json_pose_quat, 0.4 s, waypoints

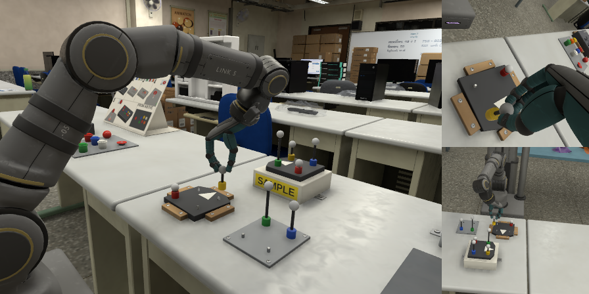R 470 12 103, 2 -10 -100, -36 93 -10, 12, tips 13 24 104, 17 51 105, 3 47 106. Base. Camera 34 -434 326, 67 69 -28, 72 -69 2
{"arm": {"position": [0.470, 0.012, 0.103], "rotation": [0.001, -0.185, 0.982, -0.049], "gripper": 0.012, "thumb": [0.013, 0.024, 0.104], "index": [0.017, 0.051, 0.105], "middle": [0.003, 0.047, 0.106]}, "base": [0.000, 0.000, 0.000]}

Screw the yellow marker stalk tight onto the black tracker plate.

{"arm": {"position": [0.478, 0.030, 0.092], "rotation": [0.009, -0.286, 0.957, -0.052], "gripper": 0.000, "thumb": [0.012, 0.029, 0.103], "index": [0.018, 0.048, 0.105], "middle": [0.003, 0.045, 0.105]}, "base": [0.000, 0.000, 0.001]}
